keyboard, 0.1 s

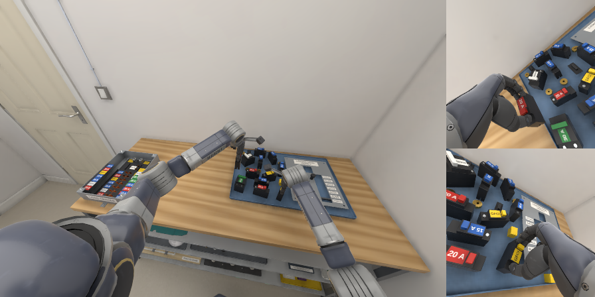R 298 609 443, 0 100 0, 54 0 84, 44, tips 15 17 125, 24 77 126, 6 75 125, -10 40 66, -21 39 60. L 82 506 569, 0 100 0, -25 0 -97, 39, tips 15 -17 125, 24 -71 126, 6 -70 126, -10 -43 57, -22 -41 52. Base. Head 19 39. Camera 678, 0 63 78, 100 0 0

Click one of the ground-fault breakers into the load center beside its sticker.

R> x17 index 0 -2 0 middle 1 3 0 L> a4 s11 e7 x15 thumb -1 4 1 index 0 -2 1 middle 0 -2 1 little 0 0 -1
